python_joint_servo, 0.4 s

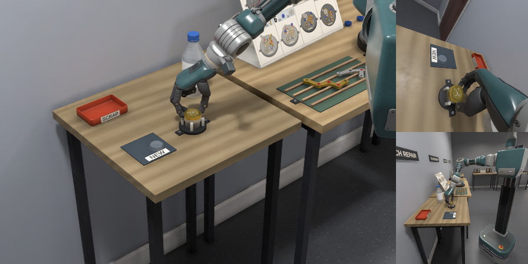R joints 88 75 -117 112 46 -36 51, 498 -297 47, 0 -3 -100, 98 19 -1, 32, tips 9 22 124, 23 72 126, 6 64 123, -10 43 56, -22 42 51. Torso joints 672. Base. Camera 276 1134 946, 12 -82 -56, -99 -14 -1
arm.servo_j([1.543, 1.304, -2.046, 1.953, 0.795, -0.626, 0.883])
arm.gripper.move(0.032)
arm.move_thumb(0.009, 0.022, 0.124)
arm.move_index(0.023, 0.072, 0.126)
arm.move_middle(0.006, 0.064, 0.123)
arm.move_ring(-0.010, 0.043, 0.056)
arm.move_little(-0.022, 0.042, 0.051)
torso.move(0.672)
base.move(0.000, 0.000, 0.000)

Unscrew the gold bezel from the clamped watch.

arm.servo_j([1.636, 1.291, -2.146, 1.858, 1.324, -0.458, 0.141])
arm.gripper.move(0.016)
arm.move_thumb(0.017, 0.038, 0.121)
arm.move_index(0.023, 0.064, 0.125)
arm.move_middle(0.006, 0.063, 0.124)
arm.move_ring(-0.010, 0.044, 0.055)
